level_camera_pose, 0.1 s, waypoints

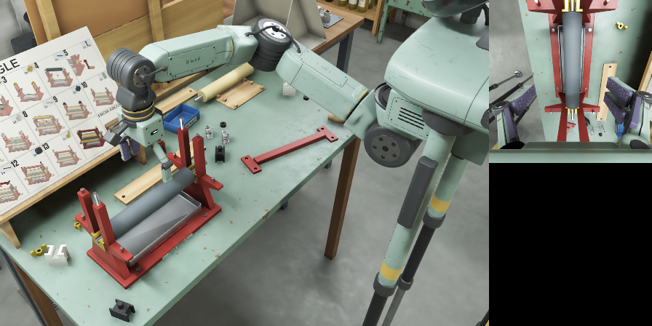R -212 706 763, 0 100 0, -75 0 66, 113. Base. Camera 928, 0 67 74, 100 0 0
R447676441500600500425500566113 B500500500

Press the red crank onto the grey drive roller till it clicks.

R451672442500600500424500565120
